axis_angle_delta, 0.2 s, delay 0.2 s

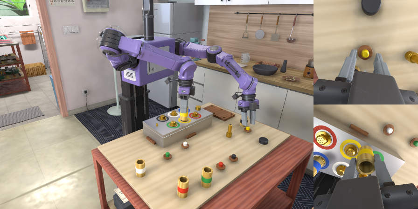R 467 -188 177, 1 -1 -100, 48 -88 1, 36. L 693 89 67, 22 -13 -97, -49 -87 0, 39. Base. Camera 1010 -970 634, -62 67 -42, 74 68 -1

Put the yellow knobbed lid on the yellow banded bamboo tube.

right position: -2.1 3.9 -0.3; rotation: 0.03 0.08 1.00 5.8; gripper: 2.6
left position: 0.0 0.0 0.0; rotation: -0.47 -0.83 -0.29 0.1
base: 0.0 0.0 0.0
